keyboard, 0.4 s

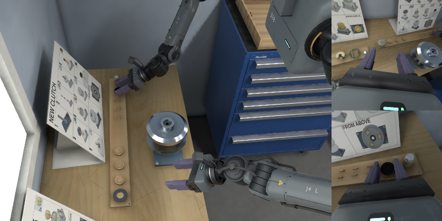R -177 1044 1044, -83 54 -10, -11 0 99, 41. L 53 858 503, -78 57 26, 31 0 95, 60. Base. Camera 1073, 2 75 66, 100 -3 0

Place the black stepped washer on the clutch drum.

R> x7
